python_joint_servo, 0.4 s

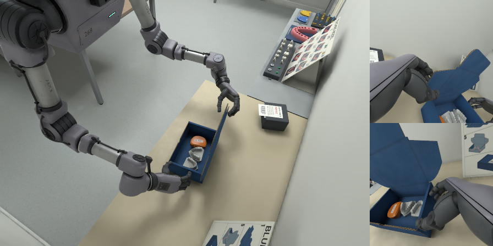R joints -5 10 93 59 -54 6, 445 -162 78, -4 80 -60, 99 -3 -11, 71, tips 25 5 124, 25 91 125, 5 90 125, -15 91 122, -37 90 109. L joints 6 13 86 83 -54 -4, 522 144 166, 1 -93 -37, -100 2 -9, 31, tips 15 -24 124, 23 -70 125, 5 -70 125, -13 -70 122, -33 -70 109. Torso joints 651. Base. Camera 626 -554 944, -24 57 -79, 91 42 3
right.servo_j([-0.092, 0.166, 1.627, 1.031, -0.938, 0.101])
right.gripper.move(0.071)
right.move_thumb(0.025, 0.005, 0.124)
right.move_index(0.025, 0.091, 0.125)
right.move_middle(0.005, 0.090, 0.125)
right.move_ring(-0.015, 0.091, 0.122)
right.move_little(-0.037, 0.090, 0.109)
left.servo_j([0.099, 0.227, 1.509, 1.455, -0.941, -0.070])
left.gripper.move(0.031)
left.move_thumb(0.015, -0.024, 0.124)
left.move_index(0.023, -0.070, 0.125)
left.move_middle(0.005, -0.070, 0.125)
left.move_ring(-0.013, -0.070, 0.122)
left.move_little(-0.033, -0.070, 0.109)
torso.move(0.651)
base.move(0.000, 0.000, 0.000)

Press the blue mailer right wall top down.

right.servo_j([-0.096, 0.171, 1.648, 1.019, -0.942, 0.116])
right.gripper.move(0.068)
right.move_thumb(0.005, 0.007, 0.124)
right.move_index(0.025, 0.090, 0.125)
right.move_middle(0.005, 0.091, 0.125)
left.servo_j([0.097, 0.226, 1.514, 1.452, -0.940, -0.066])
left.gripper.move(0.030)
left.move_index(0.023, -0.069, 0.125)
left.move_little(-0.033, -0.071, 0.109)
torso.move(0.650)
